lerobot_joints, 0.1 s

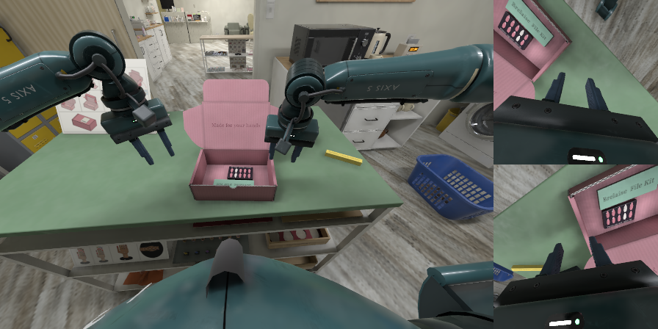R joints 113 39 -106 113 -86 80 -92, 443 -135 985, 21 -2 -98, 25 97 3, 50. L joints 93 46 -75 107 -81 101 -91, 434 180 1020, 1 -8 -100, -46 89 -8, 40. Torso joints 355. Base. Head -5 44. Camera 110 -6 1286, 71 -6 -70, -9 -100 0
{"right_j1.pos": 112.9, "right_j2.pos": 38.6, "right_j3.pos": -105.9, "right_j4.pos": 113.5, "right_j5.pos": -86.1, "right_j6.pos": 79.6, "right_j7.pos": -92.3, "right_grip.pos": 45, "left_j1.pos": 92.7, "left_j2.pos": 46.4, "left_j3.pos": -75.4, "left_j4.pos": 106.7, "left_j5.pos": -81.5, "left_j6.pos": 101.0, "left_j7.pos": -90.9, "left_grip.pos": 36, "t1.pos": 355.1, "forward.pos": 0.0, "left.pos": 0.0, "turn_left.pos": 0.0, "pan.pos": -5.0, "tilt.pos": 44.3}

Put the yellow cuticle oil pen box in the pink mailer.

{"right_j1.pos": 113.1, "right_j2.pos": 45.0, "right_j3.pos": -107.1, "right_j4.pos": 112.0, "right_j5.pos": -84.7, "right_j6.pos": 80.3, "right_j7.pos": -83.2, "right_grip.pos": 45, "left_j1.pos": 92.7, "left_j2.pos": 42.8, "left_j3.pos": -76.2, "left_j4.pos": 105.0, "left_j5.pos": -83.4, "left_j6.pos": 101.1, "left_j7.pos": -97.3, "left_grip.pos": 36, "t1.pos": 356.0, "forward.pos": 0.0, "left.pos": 0.2, "turn_left.pos": 0.0, "pan.pos": -4.8, "tilt.pos": 44.4}
